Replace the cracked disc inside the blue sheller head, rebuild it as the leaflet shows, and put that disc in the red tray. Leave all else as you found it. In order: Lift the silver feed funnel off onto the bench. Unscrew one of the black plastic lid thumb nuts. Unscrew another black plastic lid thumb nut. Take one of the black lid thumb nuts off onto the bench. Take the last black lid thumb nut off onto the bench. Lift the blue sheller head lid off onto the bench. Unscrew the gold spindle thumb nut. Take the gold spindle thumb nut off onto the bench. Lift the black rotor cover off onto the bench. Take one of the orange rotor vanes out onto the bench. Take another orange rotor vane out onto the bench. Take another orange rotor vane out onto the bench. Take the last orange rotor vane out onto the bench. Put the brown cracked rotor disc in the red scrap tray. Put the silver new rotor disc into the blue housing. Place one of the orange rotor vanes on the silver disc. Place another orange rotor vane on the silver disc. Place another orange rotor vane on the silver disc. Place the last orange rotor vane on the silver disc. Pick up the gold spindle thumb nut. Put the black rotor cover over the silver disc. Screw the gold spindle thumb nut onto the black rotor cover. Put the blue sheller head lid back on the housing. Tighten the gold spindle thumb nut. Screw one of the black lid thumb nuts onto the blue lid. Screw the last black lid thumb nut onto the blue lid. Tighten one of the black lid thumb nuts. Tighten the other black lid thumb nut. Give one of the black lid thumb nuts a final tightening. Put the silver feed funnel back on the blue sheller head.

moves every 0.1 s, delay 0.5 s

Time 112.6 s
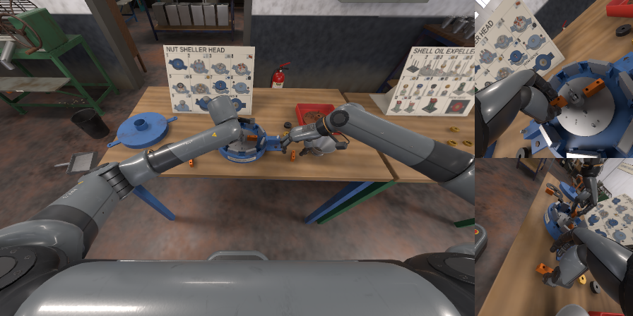C554 R555623348499600501405499531049t517514623i526579625m506580625r487541567e620563265 L493620371500600501497501400006t516466623i524444625m506444624r486457557e418589294 E500554

R500511500t500510500i499488500m500488500 L500505500
R500504500t500509500i499494500m500495500 L500502499
Rt500505500i500495500m500494500
Rt500503500
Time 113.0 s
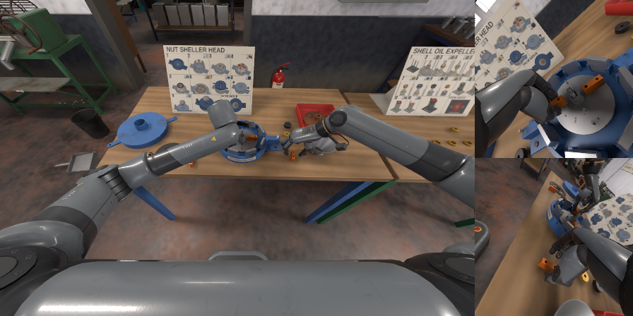C554 R558628349500600501404500528034t517521624i526571625m506572625r487541567e619565266 L492623371499600504495504400006t516466623i524444625m506444624r486457557e417590293 E500554

Rt500504499i500496499m500497499
R500499500t502515494i499491496m500494496r500500497
R500496500t503523490i499488495m500490494
R500490500t503520492i499489496m500491496r500500497
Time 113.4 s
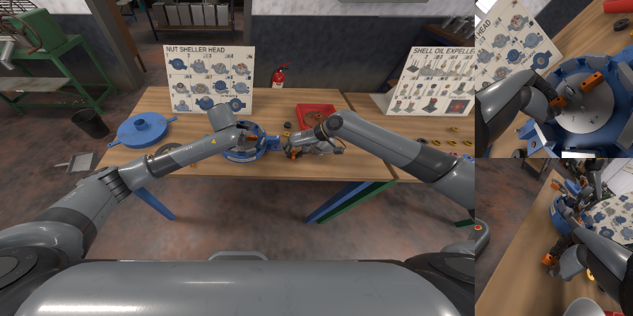C554 R558632349500600501404500527011t517533624i525560625m506561625r487541567e619566266 L492625371500600504494504400006t516467623i524444625m506444624r486457557e417591292 E500554

R500482500t503523491i499487495m500490495r500500497
R500477500t503524490i499486494m500489494r500500497
R500479500t503525489i499485494m500488494r500500497
R500485500t503525490r500500497
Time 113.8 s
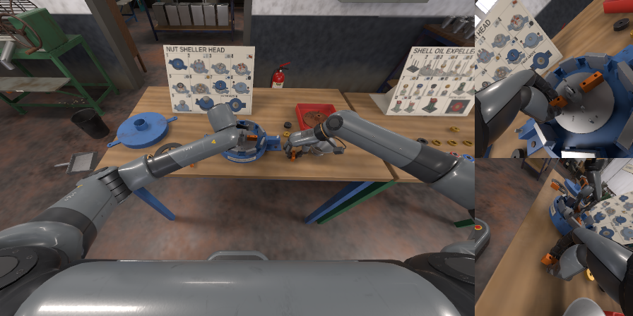C554 R558631349500600501404500527007t517534623i524558624m506558624r487541565e619566266 L492625371500600504494504400006t516467623i524444625m506444624r486457557e417591292 E500554

R500492500
Rr500501497
Rt503524490m500489495
Rt503522491i499486495
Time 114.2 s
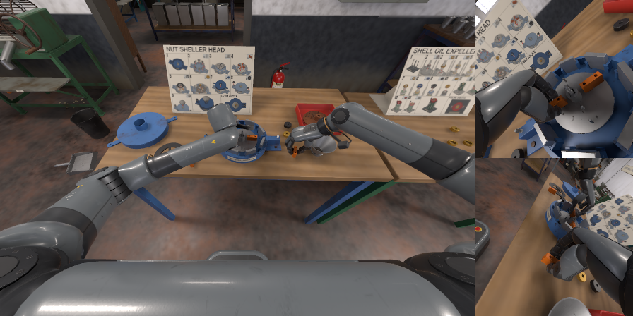C554 R558624349500600501404500527006t517535623i524558624m506558624r487541561e620564266 L492625371500600504494504400006t516467623i524444625m506444624r486457557e417591292 E500554

R499499500t503523491r500501499 L500500500t503479493i499512495m500510495
R496497501500499500500t504525489i499485494m500488494 L500504500t501493498i500504498m500503498
R491495502500498500500r500501499 L500508500t500501500i500499500m500499500
R483492503500498500500 L500506500t500501500
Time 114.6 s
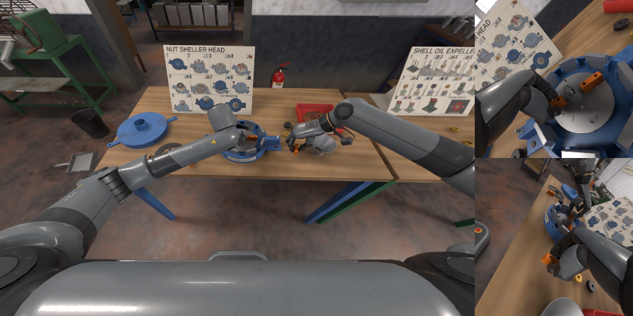C554 R558621349500600501404500527006t517535623i524558624m506558624r487541558e620562266 L492625371500600504494504400006t516467623i524444625m506444624r486457557e417591292 E500554

R476489504500497500500 L500501500t500501500i500498500m500498500
R470488505500496500500 L500492500t500502500i500498500m500498500
R467488506500496500500 L499482500500501500500t500506500i501493500m500493500r500501501e497492505
R465489507500496500500 L498471499500504500500t500511500i501487500m500488500r500501505e493487506
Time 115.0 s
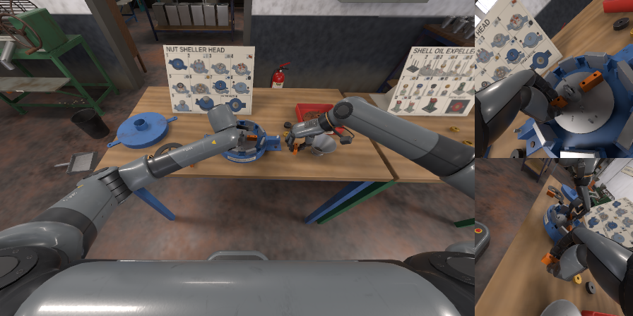C554 R556620350500600501404500526006t517535623i524558625m506558624r486542557e620562266 L492626371500600504494504400008t516467623i524444625m506443624r486457557e417591292 E500554

R463489507500496500500 L497466497500508500500t501514500i502484499m500485500r500503507
R462490507500496500500 L490471493500512501500t501514500i501485499m500485500r500502507
R461492506500495500500 L483481489499516501500t500508500r500501505
R460493506501495500500e478502525 L479490487499518500500t500503500r500500503
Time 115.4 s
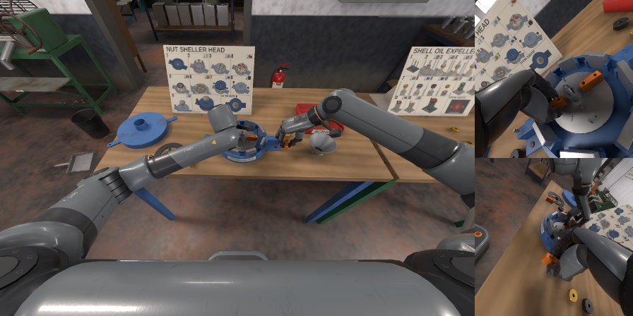C554 R545615352500600501402500522006t517535623i524558625m506558624r486543556e617564272 L492624371500600504494504400013t516470623i525441625m506441625r486457557e417591292 E500554

R459495507501495500500 L477496485499519500500
R459499508500495500500 L476499484499519500500r500500501
R460504507500496500500 L477501484499519500500
R469512505501496501500 L477504485499518501500
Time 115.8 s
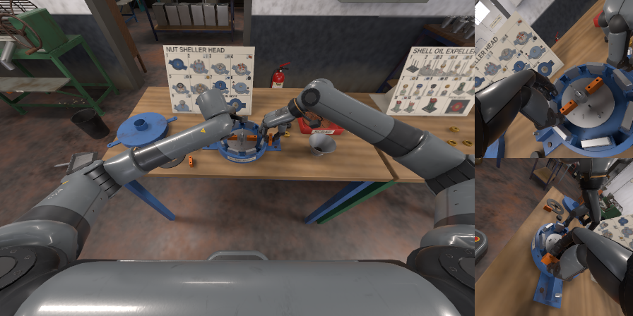C554 R529611355500600500401500515006t517535623i524558625m506558624r486543556e609567282 L489612369499600505480504402045t517485623i526423624m506423625r487460564e412586293 E500554

R480519503501497501500 L477506485499518501500
R491521501 L478506485499518500500
R498517500 L478507485499519500500
R501509499500500500500 L478508485499519500500
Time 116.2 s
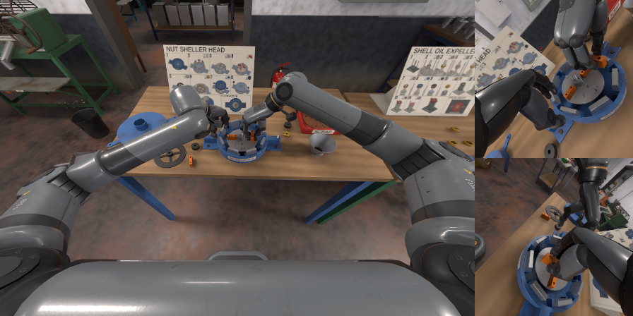C554 R511610358500600500400500508006t517535623i524558625m506558624r486543556e598568293 L479610362500600504453503412049t517486623i527421624m506420625r487460566e399582286 E500554

R501503500 L477509485499519501500
L478510485499518501500e487484487
L479512486499518500500
L479513487499519500500
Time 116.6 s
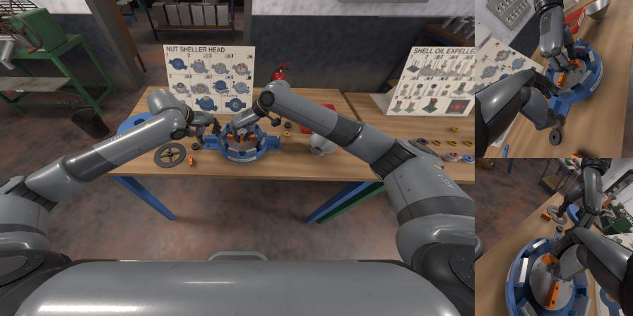C554 R504618359500600501400500504006t517535623i524558625m506558624r486543556e590572297 L469612356500600503430502428049t517486623i527421624m506420625r487460567e388577277 E500554

L480514487499519501500
L483514489499516501500
L486513491499514501500
L492507495499509500500
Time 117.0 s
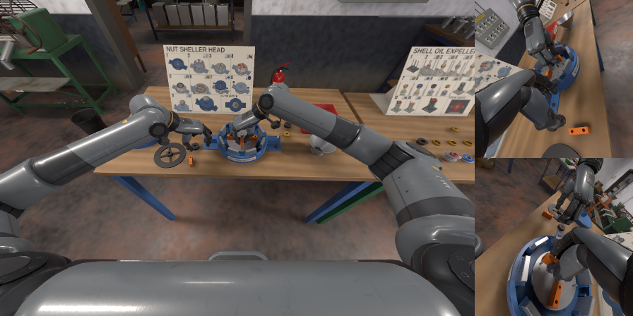C554 R504619359500600501400500504006t517535623i524558625m506558624r486543556e590573297 L460617349500600503413501451049t517486623i527421624m506420625r487460567e381571270 E500554

hold
L500500500
L500500500
Rt504525490i499484493m500488495
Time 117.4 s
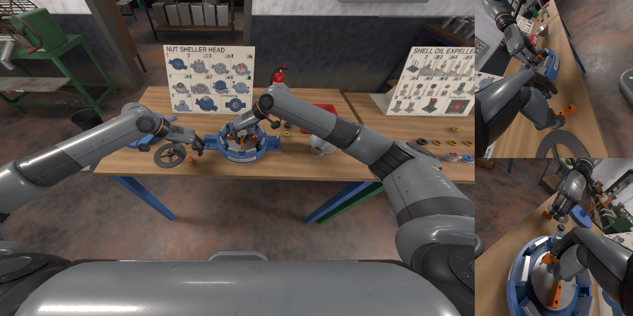C554 R504619359500600501400500504006t517535623i524558625m506558624r486543556e590573297 L452623344499600502403500475049t517486623i527421624m506420625r487460567e379568266 E500554

hold
hold
R500504500499498502500 L501508500500498501500t500494500i499505500m500506500
R500509501498496504500 L502516499500496501500t500489500i499511500m500511500
R500511500 L501520499t500488500i499511500m500512500
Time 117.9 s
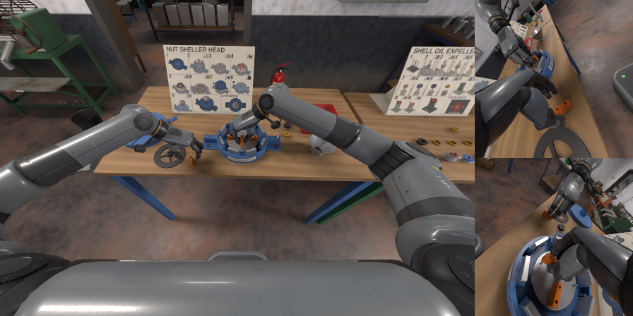C554 R504619359500600501400500504006t517535623i524558625m506558624r486543556e590573297 L450624343500600501402500480049t517486623i527421624m506420625r487460567e379569266 E500554

R500509500 L500518500t500489500i499511500m500512500
R500505500500499500500 L499510500t500490500i499511500m500512500
Lt500490500i499510500m500506500
Lt500495500i500505500m500506500
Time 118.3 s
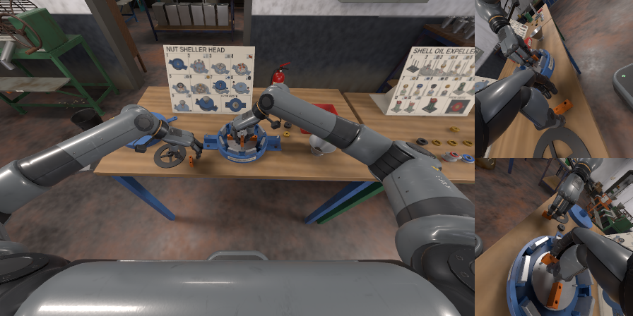C554 R504620359499600500400499503006t517535623i524557625m506558624r486543556e590574297 L450625343499600501402499479047t517485624i526421624m506422625r487460567e379569266 E500554

Lt500496500i500503500
Lt500496498i500503499m500503498
Lt502485494i499508497m500507496r500500498
L500496500t503476490i499512495m500511494r500500497
